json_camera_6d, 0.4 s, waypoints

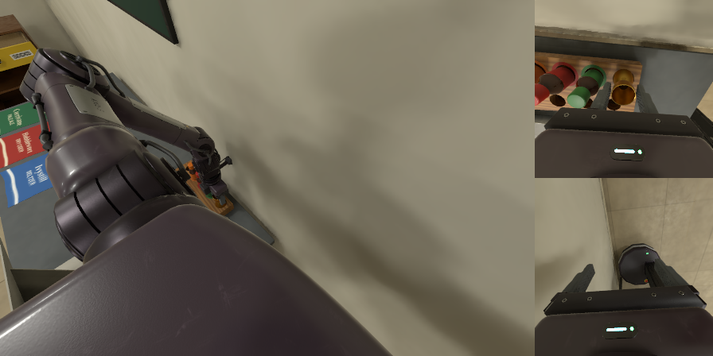R 391 606 240, 0 59 81, -74 54 -40, 110. L -189 74 826, 0 59 80, 68 59 -44, 46. Base. Head 48 54. Camera 802, 0 -59 -81
{"right": {"position": [0.391, 0.606, 0.240], "rotation": [0.673, 0.596, -0.438, -0.740, 0.543, -0.398], "gripper": 0.110}, "left": {"position": [-0.189, 0.074, 0.826], "rotation": [0.733, -0.548, 0.404, 0.681, 0.589, -0.436], "gripper": 0.046}, "base": [0.000, 0.000, 0.000], "head": [0.830, 0.940]}

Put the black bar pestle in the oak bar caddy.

{"right": {"position": [0.391, 0.606, 0.240], "rotation": [0.673, 0.596, -0.438, -0.740, 0.543, -0.398], "gripper": 0.110}, "left": {"position": [-0.190, 0.052, 0.791], "rotation": [0.733, -0.548, 0.404, 0.681, 0.589, -0.435], "gripper": 0.046}, "base": [0.000, 0.000, 0.000], "head": [0.830, 0.940]}
